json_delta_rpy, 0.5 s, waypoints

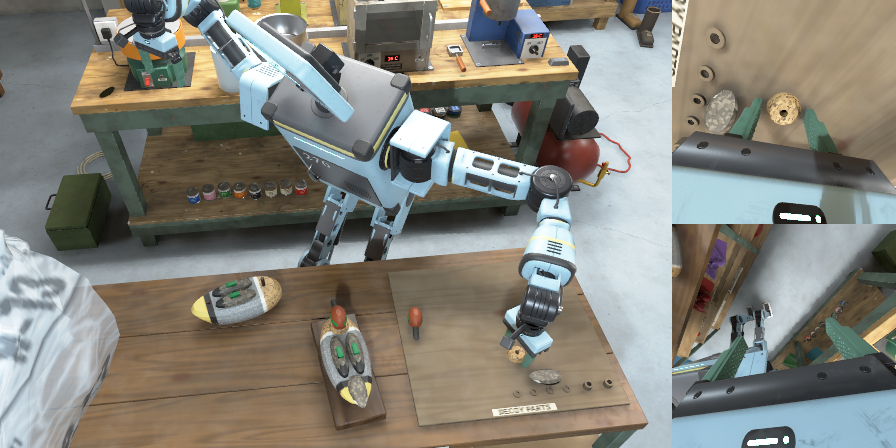R 308 -392 444, 0 0 -100, 0 -100 0, 110. L 291 679 23, 1 0 -100, -50 -86 -1, 58. Base. Camera 1078 695 1221, -55 -39 -74, -56 83 -1

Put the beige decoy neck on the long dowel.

{"right": {"position": {"x": 0.0, "y": 0.1, "z": 0.2}}, "left": {"position": {"x": 0.0, "y": 0.0, "z": 8.0}, "rotation": {"roll": 0.0, "pitch": 0.0, "yaw": -0.5}, "grip": 0.39}, "base": {"forward": 0.0, "left": -0.3, "turn_left": 0.0}}
